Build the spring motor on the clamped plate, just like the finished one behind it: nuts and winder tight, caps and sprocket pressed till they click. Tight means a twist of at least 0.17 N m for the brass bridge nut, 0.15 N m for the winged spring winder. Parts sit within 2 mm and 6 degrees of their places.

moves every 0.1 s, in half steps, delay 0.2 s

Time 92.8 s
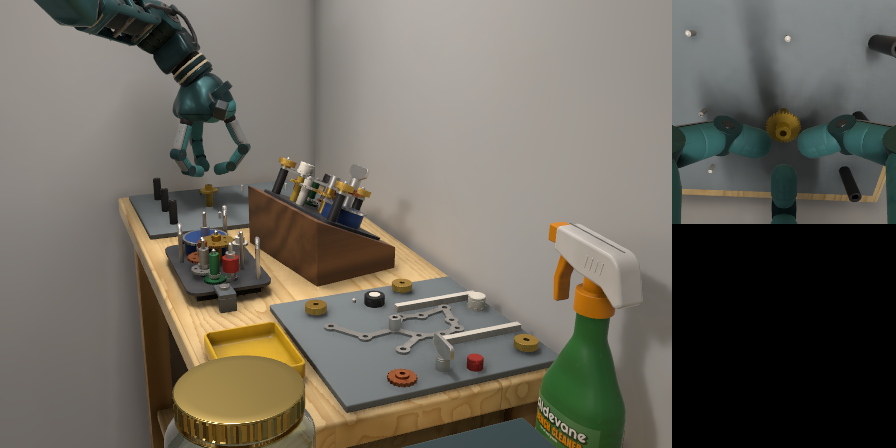C519 R453578545500600500400500507021t500482636i517510636m484509636e415494489

Rt500499502i501501502m499501502
Rt500499501
Rt500501501i499500502m501500502
Rt500505500i496498500m504498500
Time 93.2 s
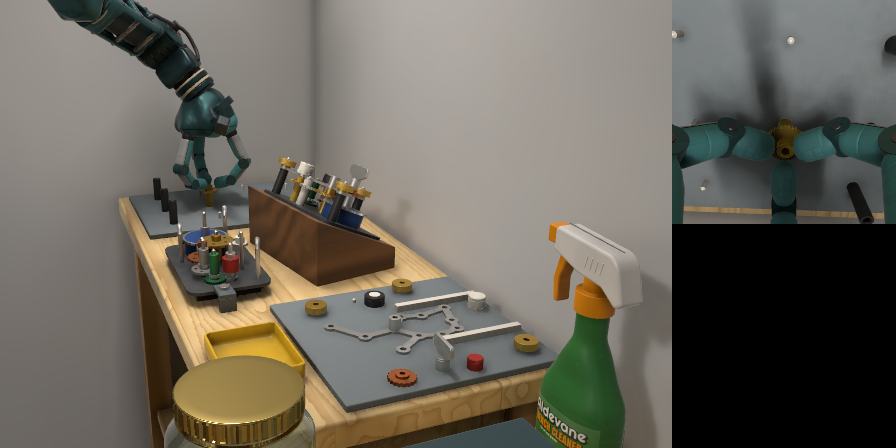C519 R453583545500600500400500507017t500483636i514508636m486508636e416491493

hold
Rt500505500i495497500m505497500
Rt500505500i496498500m504498500
Ri498499500m504498500
Rt500501499i498499498m502499498
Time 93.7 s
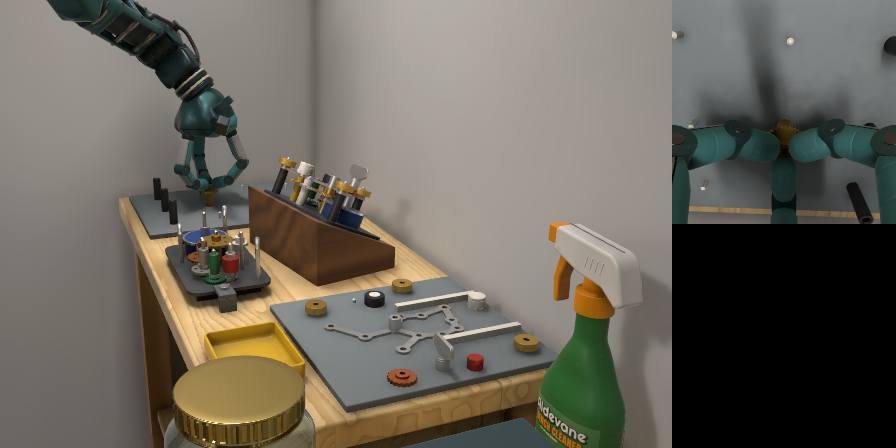C519 R453583545500600500400500507008t500488636i511506636m489506636e416491493

Rt500502497i495497496m505497496
hold
hold
R501478498i494497496m505497496
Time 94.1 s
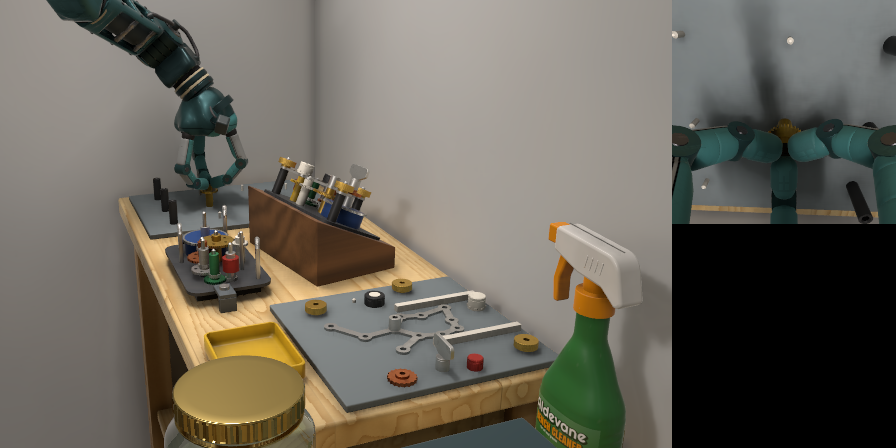C519 R453583545500600500400500507006t500489637i511506637m490506637e416491493

R501454494t500503497i494496495m506497495
R506436478t500504497i493496495m506497495
R511434460500502500500m507496495
R516450447500520500500t500505497i492495494m508496494
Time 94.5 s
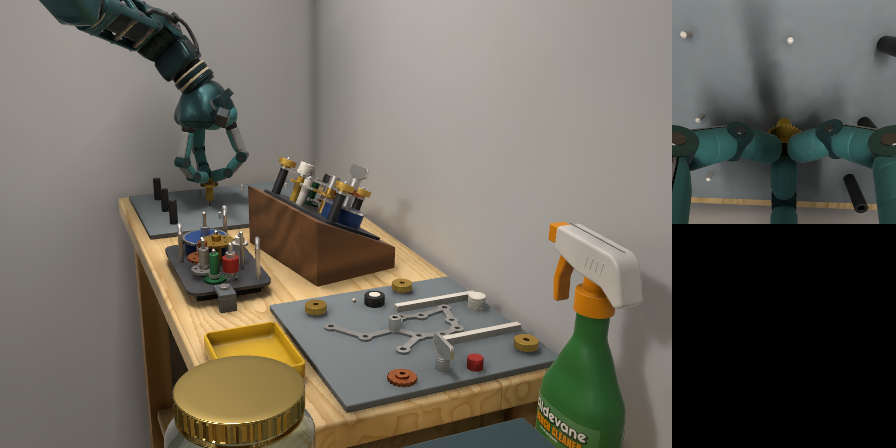C519 R453579544500600500400500507006t500489636i510506637m490506636e415495488

R520470442500540500500t500505496i491495493
R526484427500550500500
R531488411499552502500
R532488398497550501500
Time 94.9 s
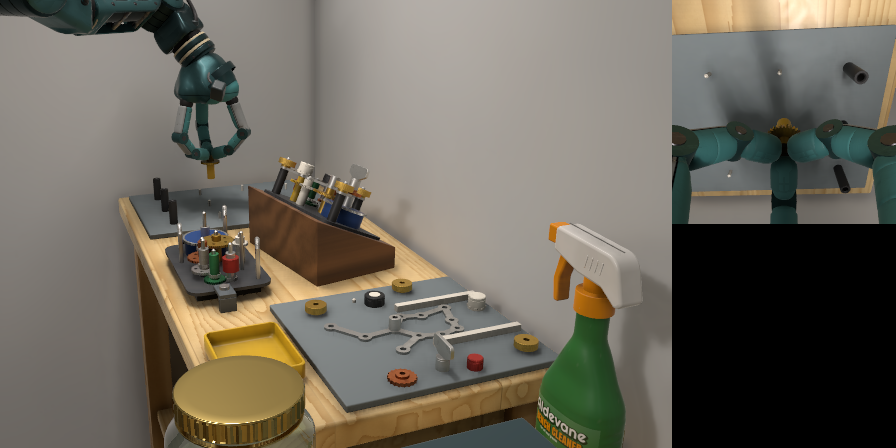C519 R456568534501600500402501521006t500489636i510506636m490506636e413501478

R534486396498550499500
R534486396498550499500
R532486398500550500500
R534488399500550500500
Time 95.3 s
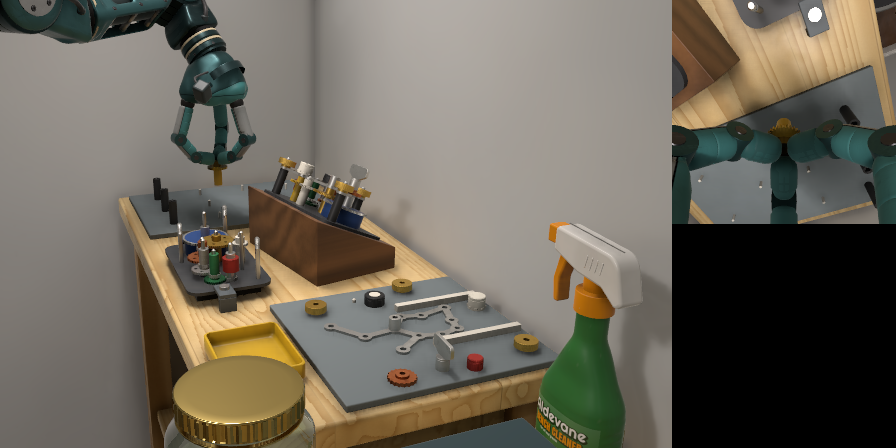C519 R462565515500600500416500554006t500489636i510506636m490506636e414505467

R534488399498550499500
R534486399497550501500
R532486398497550501500
R530490410500548500500
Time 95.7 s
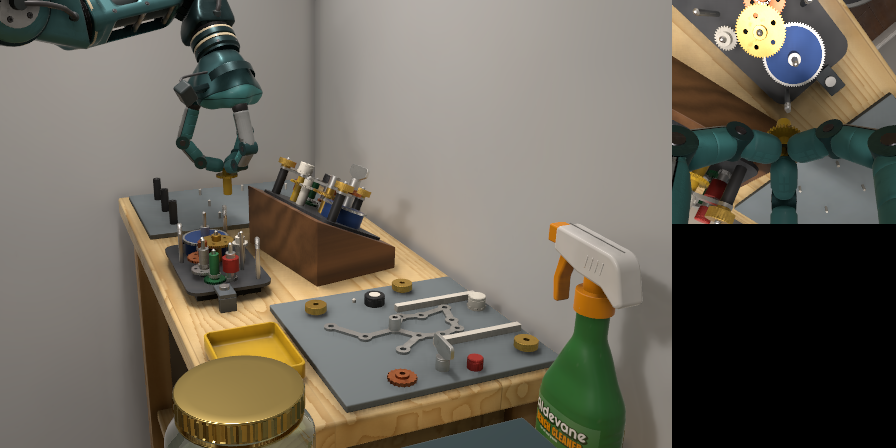C519 R469563494501600501441500580006t500489636i510506636m490506636e414507459

R526498424498544499500
R517514449498528499500
R509530470
R503526488
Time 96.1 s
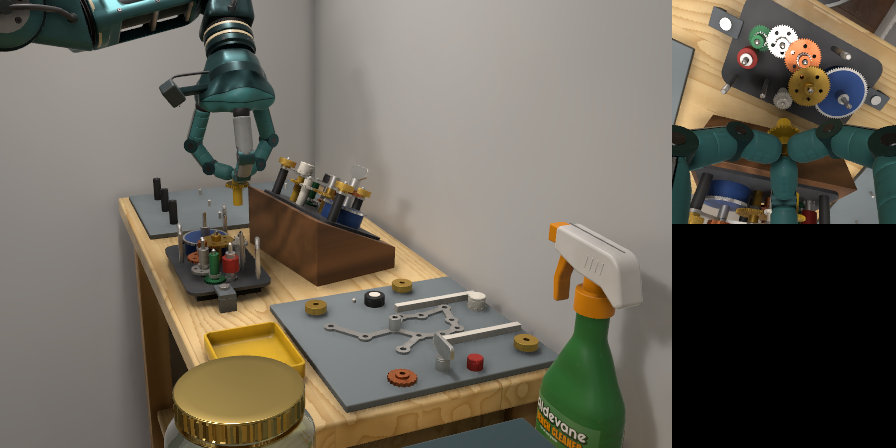C519 R475561475500600501471500596006t500489636i510506636m490506636e415507454

R502512497
hold
R500500500
hold
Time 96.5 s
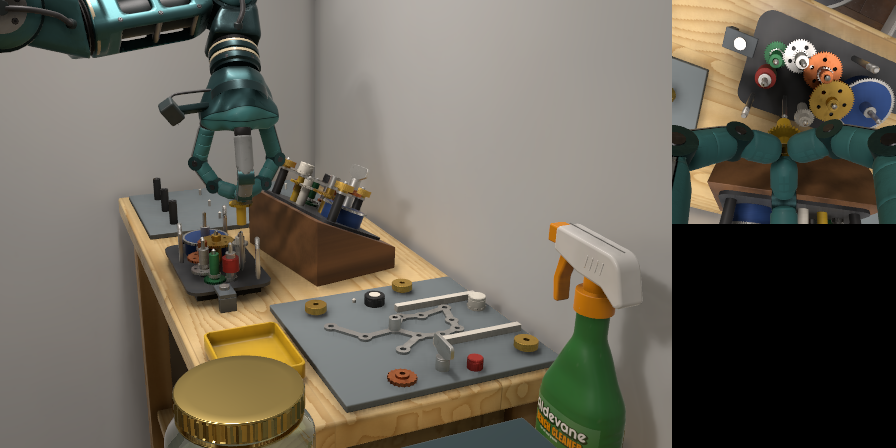C519 R476565471500600500476500597006t500489636i510506636m490506636e416508453

R498504499
R498508499
R497510501501500503500
R499510502
R500512500
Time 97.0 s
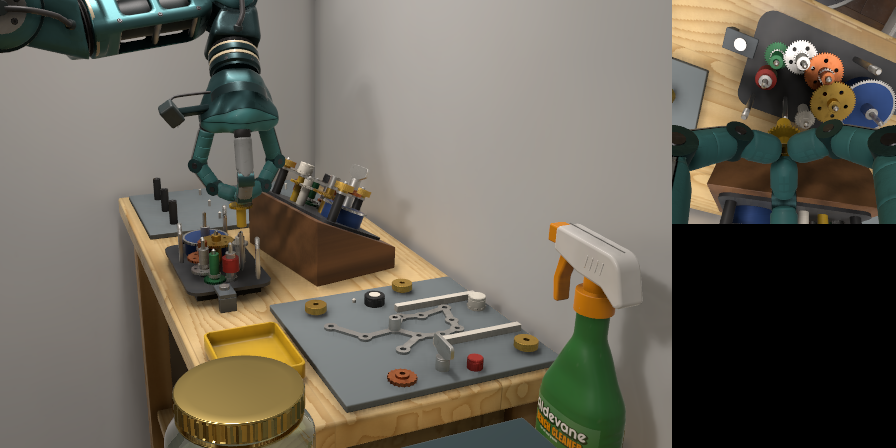C519 R476566470501600500475500597006t500489636i510506636m490506636e415508453

R500512500
R500512500
R500510500
R501510498
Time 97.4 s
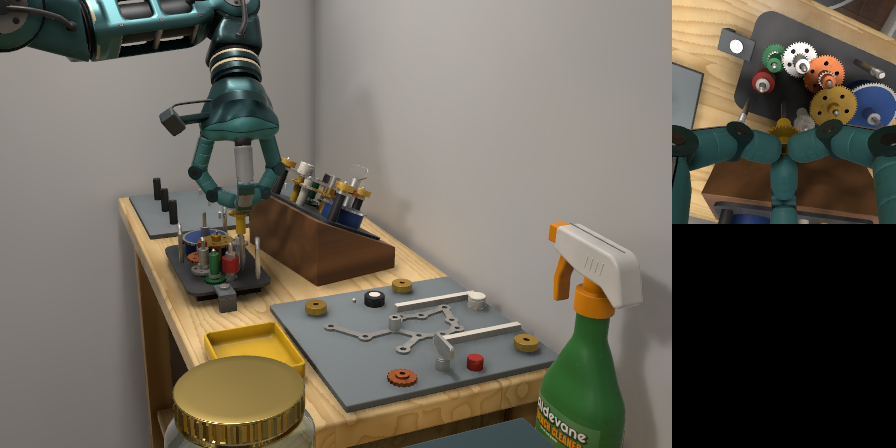C519 R476568470499600500475500597006t500489636i510506636m490506636e416507453

R501512498
R500512500
R500510500
R500510500
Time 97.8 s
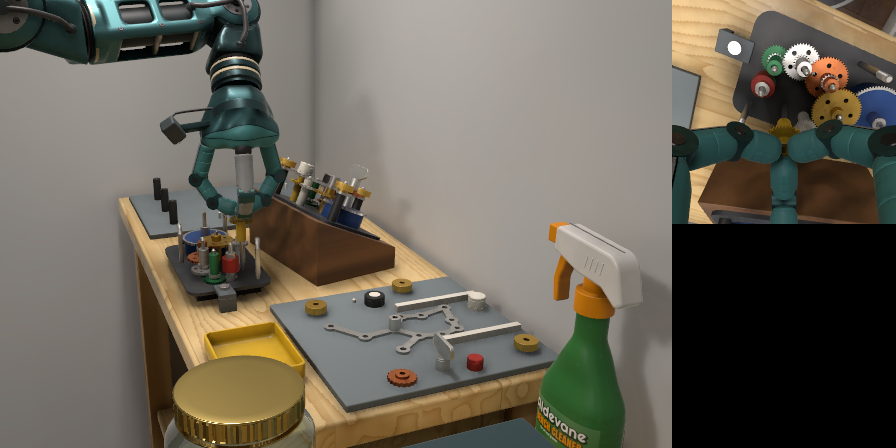C519 R476571470499600500475500597006t500489636i510506636m490506636e416507453

R500512500
R500512500
R500510500
R500510500
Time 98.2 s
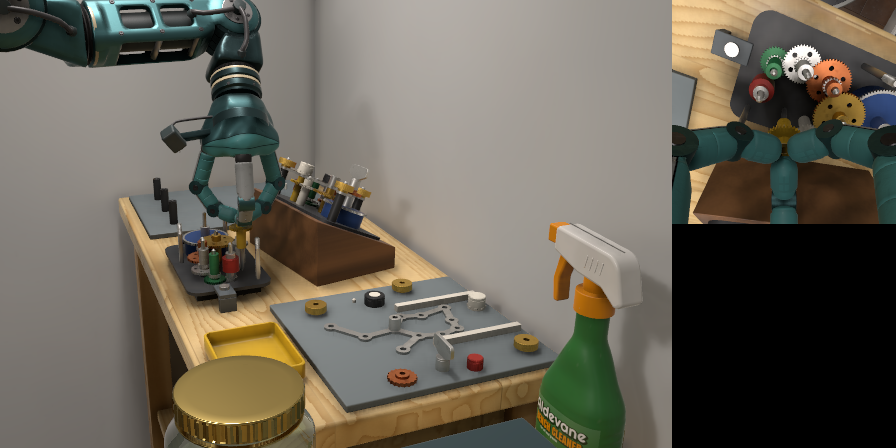C519 R476573470499600500475500597006t500489636i510506636m490506636e416507453

R500512500
R500512500
R500510500t500505497i491494492m508496493
R500510500
